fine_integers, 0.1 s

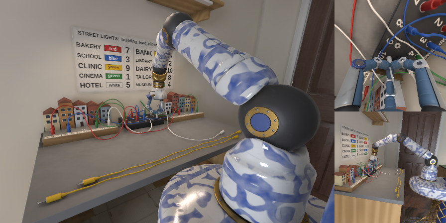R 662 -137 55, 12 -3 -99, 99 0 12, 2, tips 0 -10 132, 8 5 132, -8 5 132. Base. Camera -41 297 279, 79 -57 -25, -57 -82 4
66248,-13714,5507,21427,21433,919,230,0,-978,13186,758,450,13231,-761,450,13249,0,0,0

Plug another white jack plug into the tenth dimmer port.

66260,-13712,5478,21431,21437,896,2283,0,-2178,13286,1858,1150,13231,-1861,1150,13249,3,22,0
